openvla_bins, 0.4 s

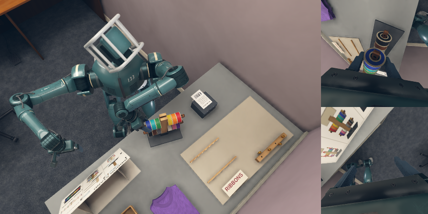R -475 235 1121, 1 41 91, -98 17 -6, 110. L -70 99 1144, 54 41 73, -27 -74 62, 57. Base. Camera 1274, -1 -41 -91

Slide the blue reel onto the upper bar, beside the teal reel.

128 128 128 128 128 128 255 128 128 128 128 128 128 159 128 128 128
